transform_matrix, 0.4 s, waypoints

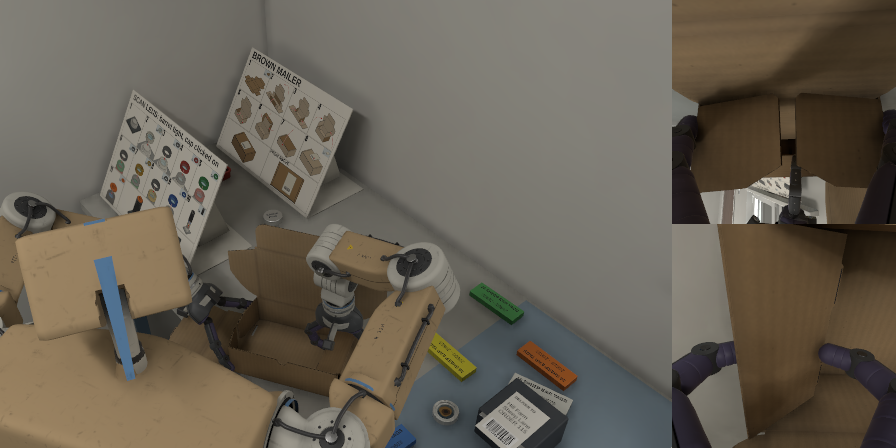R 434 -160 841, 9 0 -100, 0 100 0, 52, tips 0 -34 133, 0 34 134. L 420 44 822, -1 -72 -69, 100 -1 0, 126, tips 0 85 140, 0 -77 145. Base. Camera -470 -447 1983, 72 24 -65, 31 -95 0
right matrix: -0.996 -0.004 0.086 0.434 -0.004 1.000 0.000 -0.160 -0.086 0.000 -0.996 0.841; gripper: 0.052; thumb: 0.000 -0.034 0.133; index: 0.000 0.034 0.134
left matrix: 0.007 1.000 -0.014 0.420 0.693 -0.015 -0.721 0.044 -0.721 -0.004 -0.693 0.822; gripper: 0.126; thumb: 0.000 0.085 0.140; index: 0.000 -0.077 0.145
base: 0.000 0.000 0.000

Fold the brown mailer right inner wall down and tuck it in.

right matrix: -0.995 -0.005 0.104 0.434 -0.005 1.000 -0.004 -0.161 -0.104 -0.004 -0.995 0.836; gripper: 0.034; thumb: 0.000 -0.030 0.132; index: 0.000 0.027 0.132
left matrix: 0.006 1.000 -0.015 0.420 0.694 -0.015 -0.720 0.045 -0.720 -0.006 -0.694 0.821; thumb: 0.000 0.069 0.148; index: 0.000 -0.048 0.152
